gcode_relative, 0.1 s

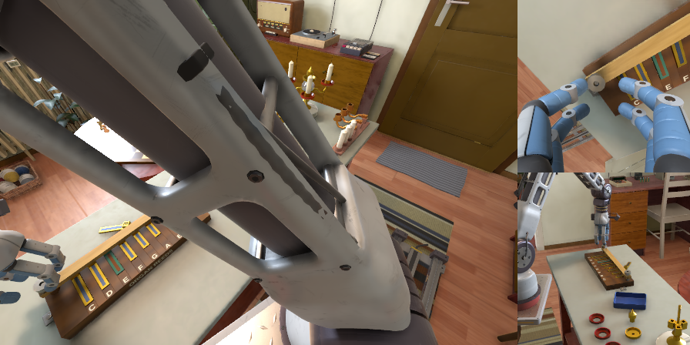R 647 423 96, -1 -1 -100, -22 -97 1, 37, tips 18 -27 146, 18 27 147, -18 27 146, -18 -27 146. Base. Camera 312 147 514, 60 -37 -71, -53 -85 0

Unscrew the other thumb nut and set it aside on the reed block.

G91 G1 X-0.6 Y3.3 Z-3.3 A0.0 B-0.2 C-0.9 S37.4
